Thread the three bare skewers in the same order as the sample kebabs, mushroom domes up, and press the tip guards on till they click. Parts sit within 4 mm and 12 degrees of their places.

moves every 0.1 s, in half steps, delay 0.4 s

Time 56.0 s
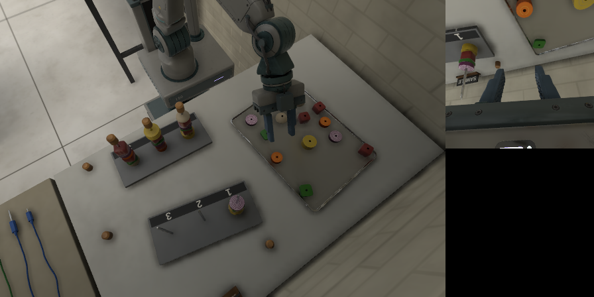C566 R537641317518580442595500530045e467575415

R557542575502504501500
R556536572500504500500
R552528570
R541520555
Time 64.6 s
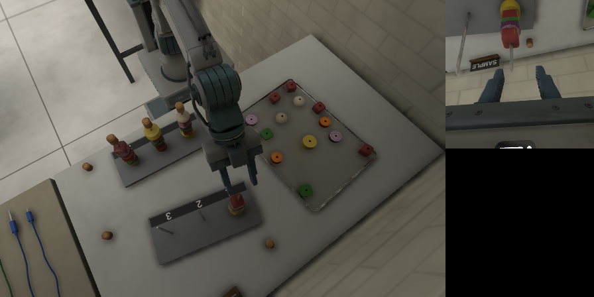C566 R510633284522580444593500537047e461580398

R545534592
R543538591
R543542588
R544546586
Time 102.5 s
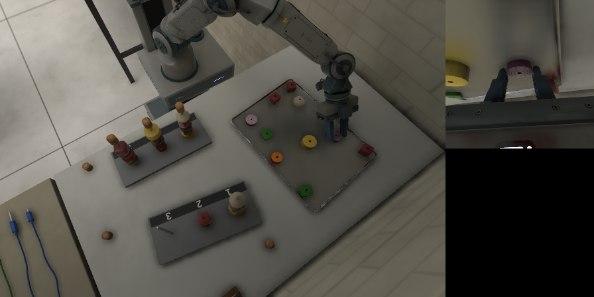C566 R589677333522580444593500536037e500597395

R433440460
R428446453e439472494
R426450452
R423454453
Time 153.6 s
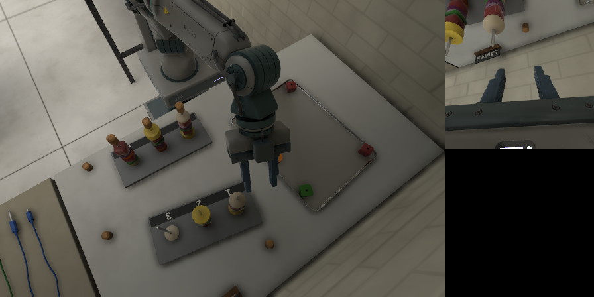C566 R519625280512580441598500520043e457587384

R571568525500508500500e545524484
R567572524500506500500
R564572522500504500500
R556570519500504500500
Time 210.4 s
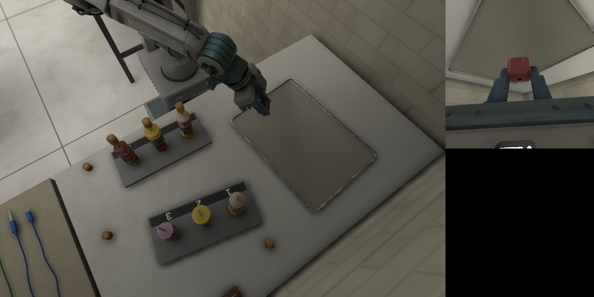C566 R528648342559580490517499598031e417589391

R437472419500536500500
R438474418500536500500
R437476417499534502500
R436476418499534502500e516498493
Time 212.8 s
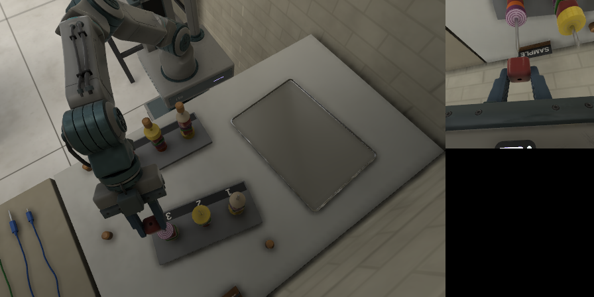C566 R462628259522580444593500536031e425597376

R499522502
R499530502
R500542500
R501558498
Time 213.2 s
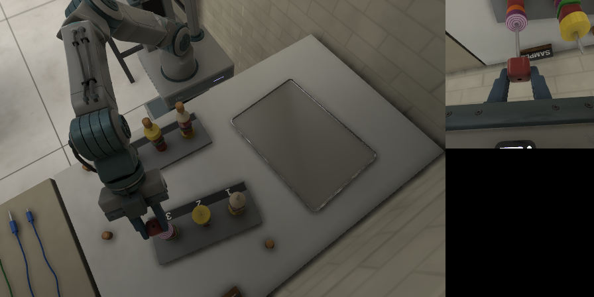C566 R462633258522580444593500536031e424598375

R500564500e485510494
R500552500e487510495
R500532500500500500517e493506496
R502514501
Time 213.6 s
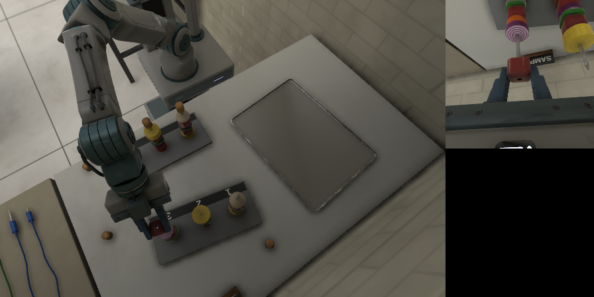C566 R462639259522580444593500536031e423598376

hold
hold
hold
hold
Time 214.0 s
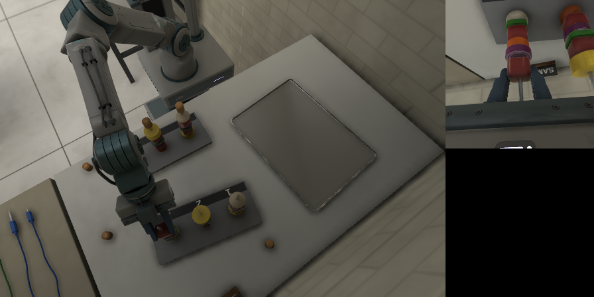C566 R462651258522580444593500536042e420600375

R498486503
R496468507
R495442509
R493420508
R483410506500498500500
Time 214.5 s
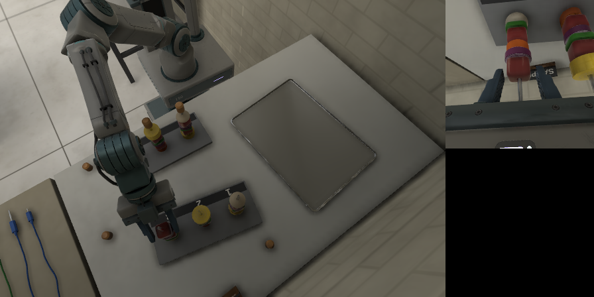C566 R462652259522580444593500536048e420600375

R470418504500496500488
R444458501500494500500
R424504501500492500500e454516504
R418542500500490500500e440524505
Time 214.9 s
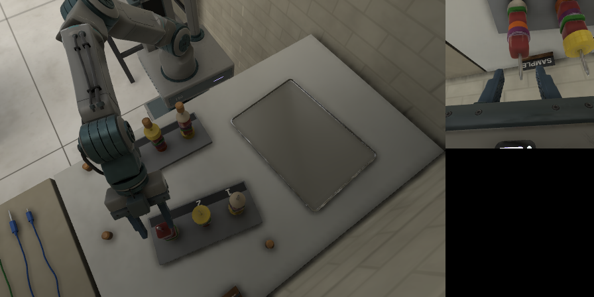C566 R461638260522580444593500537048e422597377

R424560501500490500500
R430568502500492500500
R433570502500492500500
R433572502500492500500
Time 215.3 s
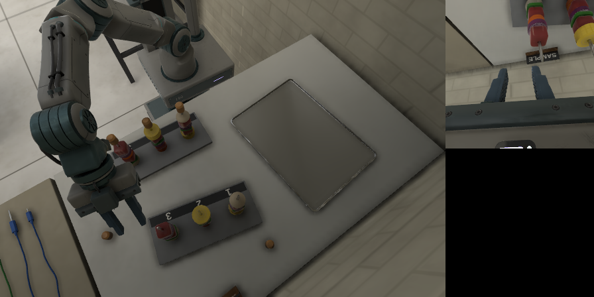C566 R448632261525580445591500541036e417598378

R433572502502492501500
R430566502502492501500
R433558502500494500500
R446538502
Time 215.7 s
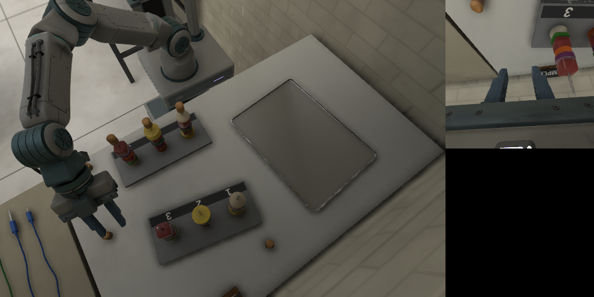C566 R433646261528580447588500547036e405604380

R464520503500498500500e477522501
R481506501
hold
hold
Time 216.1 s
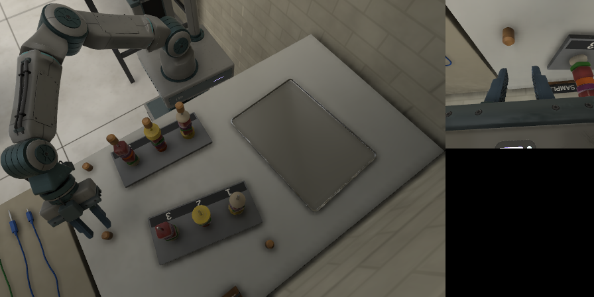C566 R418660262531580448586500552036e396611380

R503500499
hold
hold
R507512492
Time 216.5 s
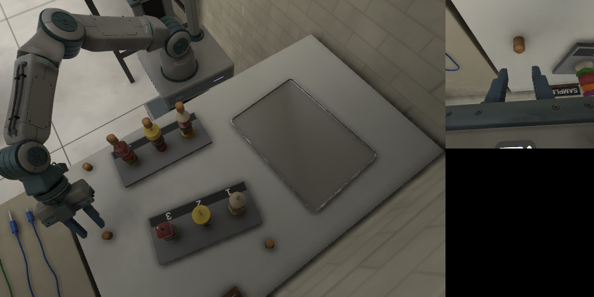C566 R414662262532580449585500552036e392614381

R511530483
R512556482
R508570486
R505560491
R502540497
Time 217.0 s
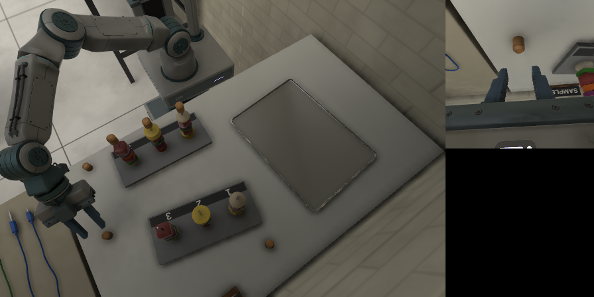C566 R415662261531580449585500552036e393615380

R500518500
hold
hold
hold
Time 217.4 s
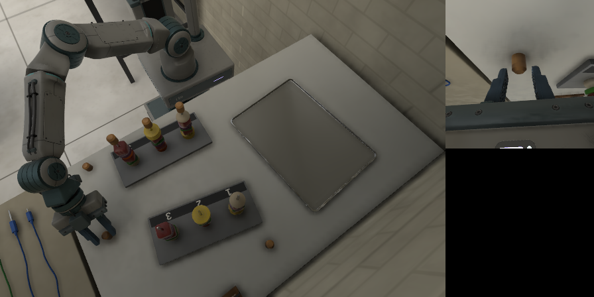C566 R417675258532580449585500552036e392620376

R499500502500500500464
hold
hold
hold
R500492500
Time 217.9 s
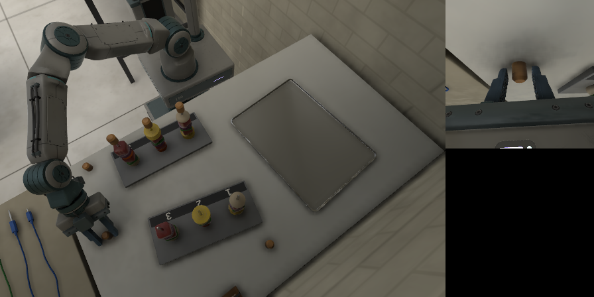C566 R417678258531580449585500552036e392621376

R500478500
R509456500
R522434501500502500500
R536420502500504500500e528466504
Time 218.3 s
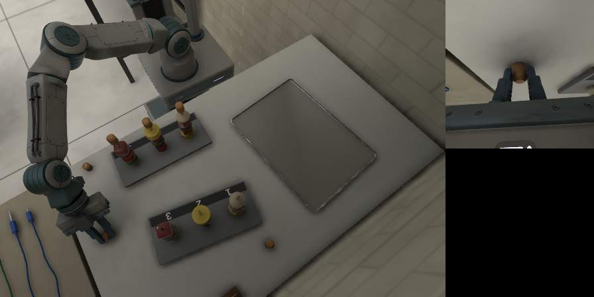C566 R417678258531580449585500552021e392620376

R549418502500506500500e533464502
R556422502500506500500
R564424501500508500500
R565426502500510500500
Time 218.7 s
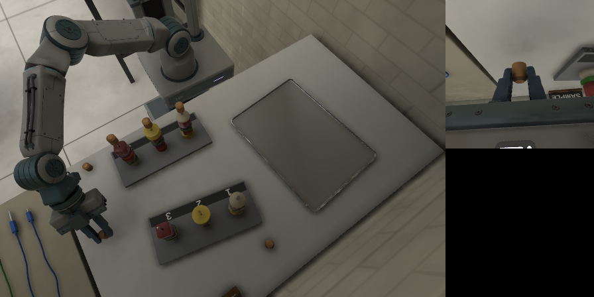C566 R420667258531580448586500551021e394617377

R568428501500510500500
R570432502500510500500
R572436501500510500500
R576442503500508500500
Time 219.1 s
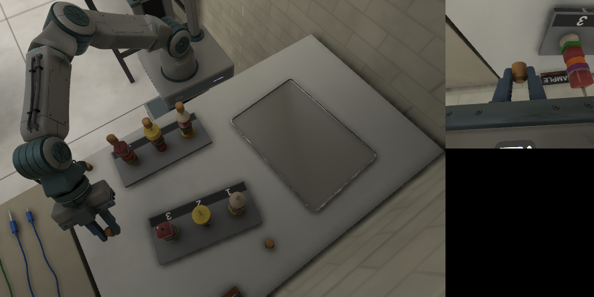C566 R433650258528580447589500546021e403608377

R579452503500508500500
R570468502500506500500
R552484501
R530496500
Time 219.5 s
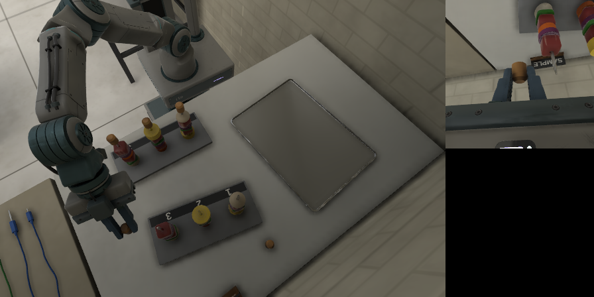C566 R448635259524580445592500540021e415601377

R512500500498500499500
hold
hold
hold
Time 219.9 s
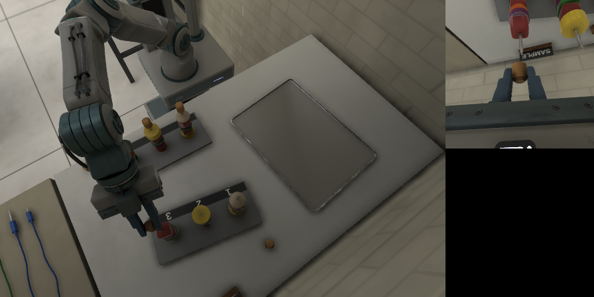C566 R461630259522580444593500537021e425597376

R500512500e492504498
R500522500e490504497
R498526499e491502500
R500524500e496500500
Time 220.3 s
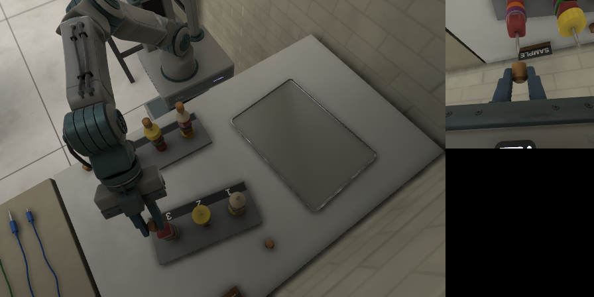C566 R462630259522580444593500537021e425597376

R500520500e496502500
R502518501e497502498
R500518500e497502498
R500518500e497500498
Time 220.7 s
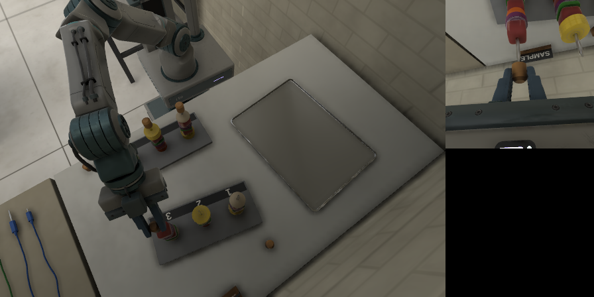C566 R462634259522580444593500537021e424597376

R501518498e497502496
R502516497e498504495
R503522495502500501500
R502526492
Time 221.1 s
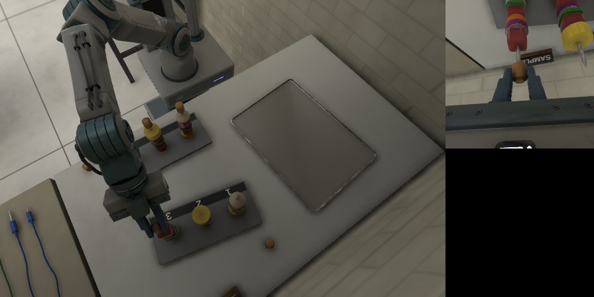C566 R462638259522580444593500537021e423598376

hold
R502524492
R502514497
R501506498
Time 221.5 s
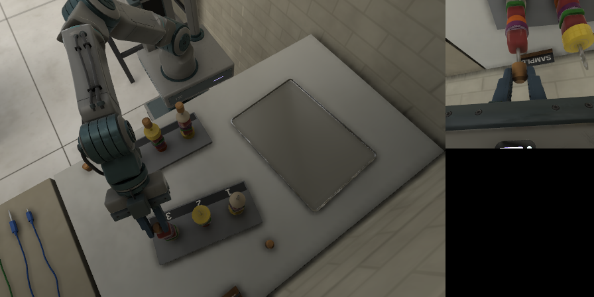C566 R462639259522579443593500536021e422598376

R500504500
hold
hold
R501502498500500500509
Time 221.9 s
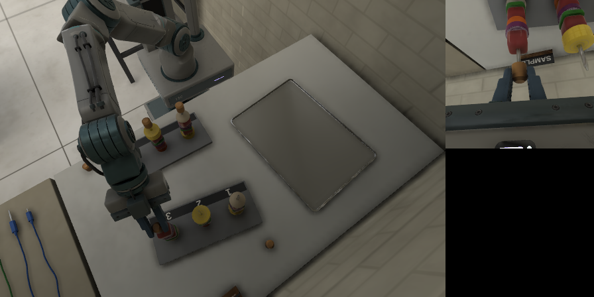C566 R462639259522580444593500536021e422598376

hold
R501498498
R501494498500500500509
hold
R501494498500500500509
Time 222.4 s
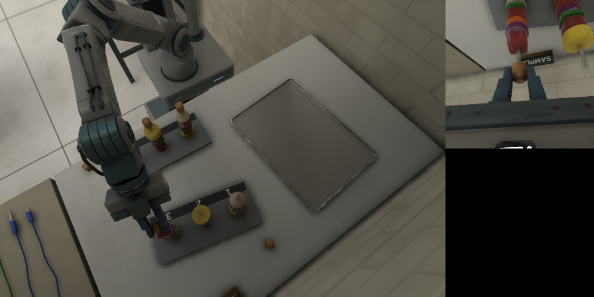C566 R462639259522580444593500536021e422598376

hold
R502496501
R502496501498500499518
hold
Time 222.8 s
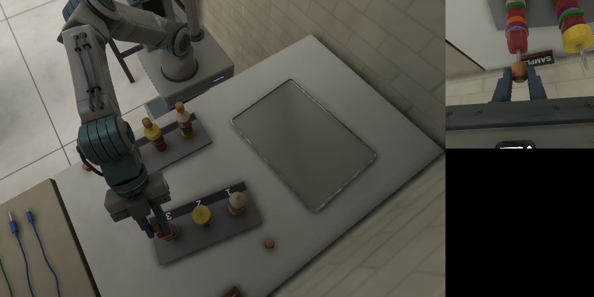C566 R462639259522580444593500536022e423598376

R499498502
R498488503
R493472508
R477458521
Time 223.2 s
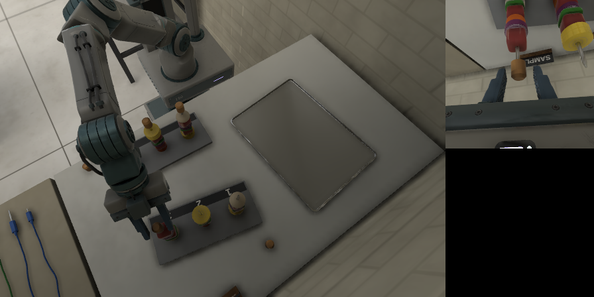C566 R462638259522580444593500536040e423598376

R457456536
R438470550500502500500
R425492557502504501496e457472565
R419506560502504501500
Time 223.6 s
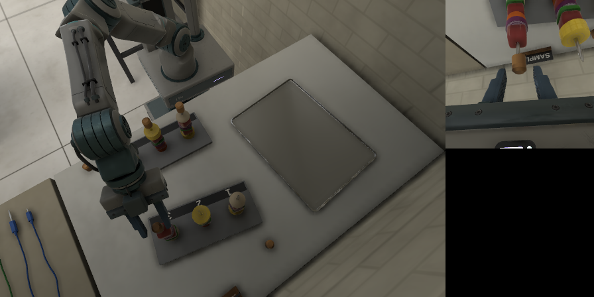C566 R461634260522580444593500537040e423597377

R419514560500504500500
R421520559500506500500
R420524558502506501500
R421528556502506501500e472490562
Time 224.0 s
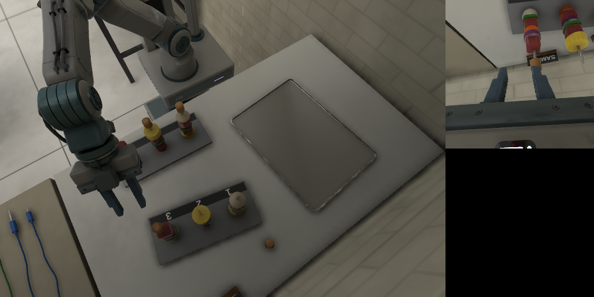C566 R447629271521580443594500535036e417591388

R423530556500506500500e472494562
R423534556500508500500e476494560
R426538555502508501500
R427542553503506499500
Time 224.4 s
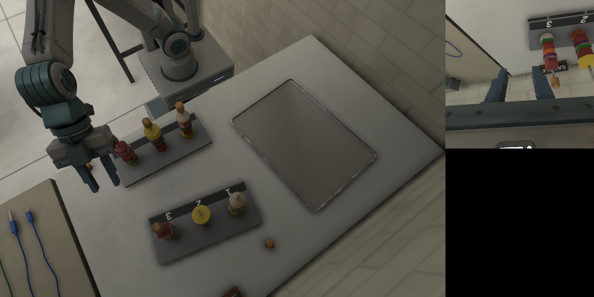C566 R430633284518580443595500531036e410586404

R430546552501506498500
R430552552500506500500
R433556550500506500500
R438562546
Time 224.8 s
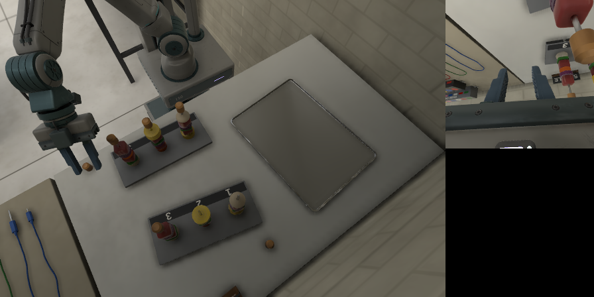C566 R414641296515580442597500525036e405585417

R445560541502504501500
R460548530
R476532519500502500500
R488518509
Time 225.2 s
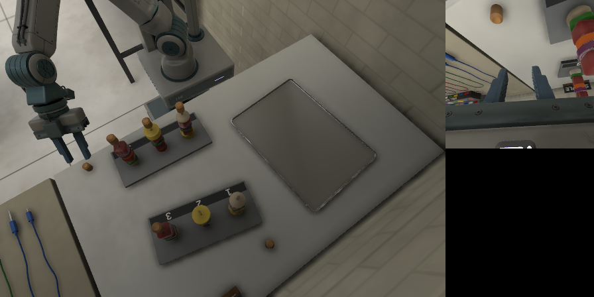C566 R399652307513580441598500521036e400586427

hold
hold
hold
R501512489
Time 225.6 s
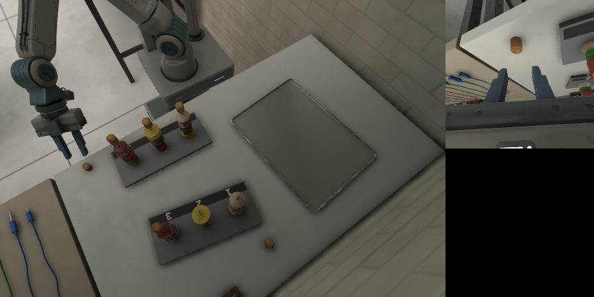C566 R391661313512580441598500520036e395589432

R504526477
R503550474
R503566479
R501560489
R502540497
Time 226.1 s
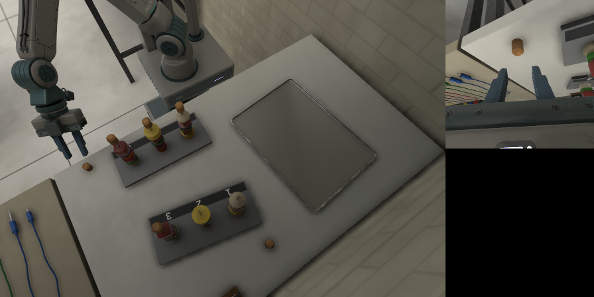C566 R391662313512580441598500520036e394589431

R501518503
R500506500
hold
hold
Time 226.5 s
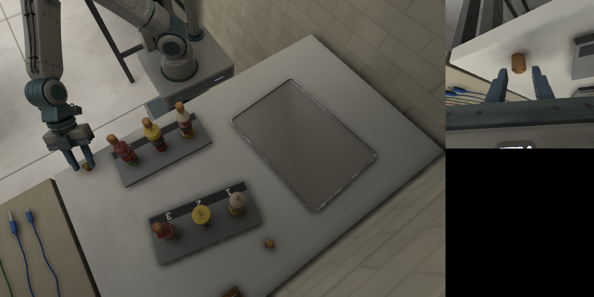C566 R392675308512580441598500520036e391592424

R500498500500500500464
hold
hold
hold
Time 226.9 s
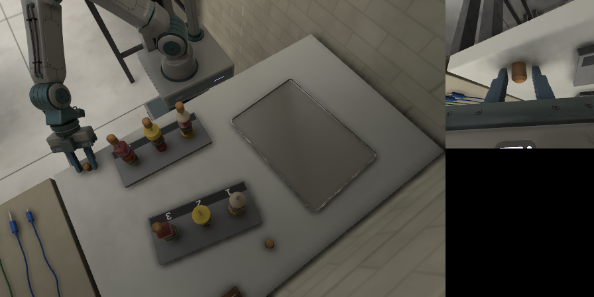C566 R392677308512580441598500520036e391593423

R500498500
R500484500e498500508
R502464501
R508436498
R521414491
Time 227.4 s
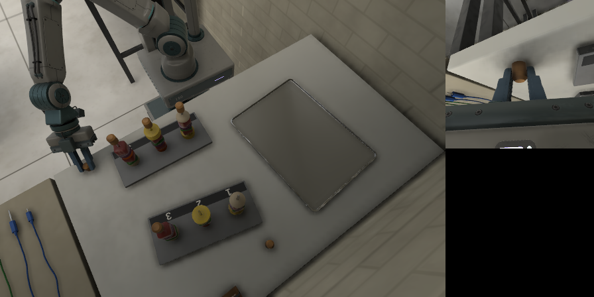C566 R392677308512580441598500520021e391593423

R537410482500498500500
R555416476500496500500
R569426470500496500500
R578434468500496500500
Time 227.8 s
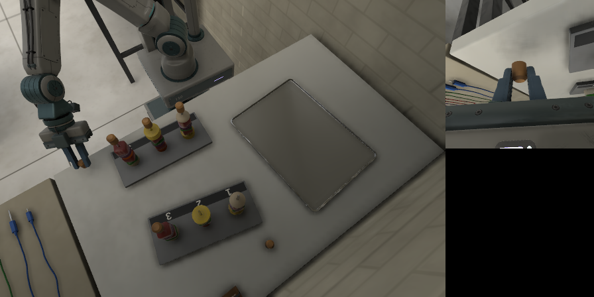C566 R393667308512580441598500519021e392591425

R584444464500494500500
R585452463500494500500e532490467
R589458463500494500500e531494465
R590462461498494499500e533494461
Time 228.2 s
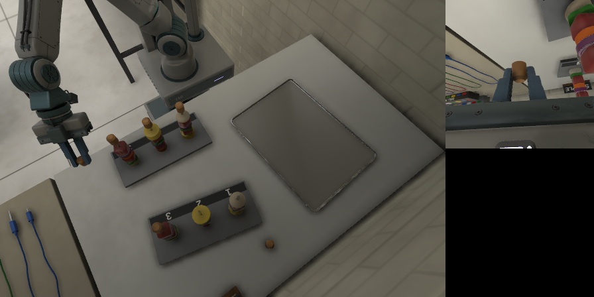C566 R403651303513580441598500521021e401586424

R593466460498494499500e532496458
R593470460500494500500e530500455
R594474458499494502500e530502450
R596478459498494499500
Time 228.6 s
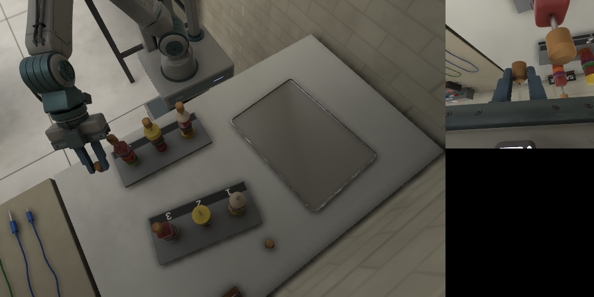C566 R424639294516580442597500526022e409583417

R596480459498494499500
R596482459500494500500
R599486459500494500500
R599490459
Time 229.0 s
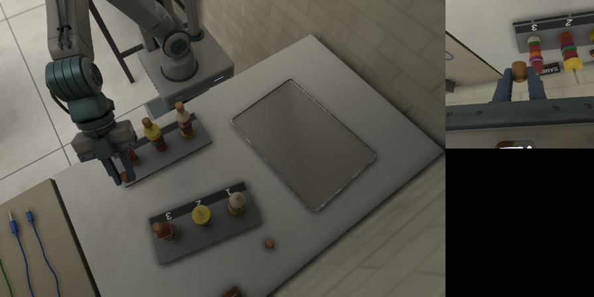C566 R445633285518580443595500530021e416583407

R596494459498496499500
R589496463
R567498471e532524454
R545500481
